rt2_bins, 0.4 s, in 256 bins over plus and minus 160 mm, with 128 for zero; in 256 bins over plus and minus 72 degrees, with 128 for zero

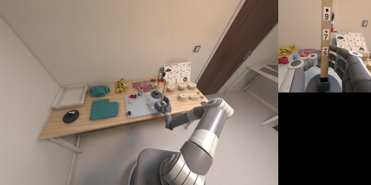R 691 -1 162, 97 21 7, 21 -98 -2, 20, tips 0 -21 174, 30 22 177, 0 22 177, -30 22 177. Camera 20 167 932, 69 9 -72, 13 -99 0

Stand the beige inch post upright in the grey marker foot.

0 128 128 114 129 128 129 246 128 128 128 128 128 128 128 128 129 128 128 128
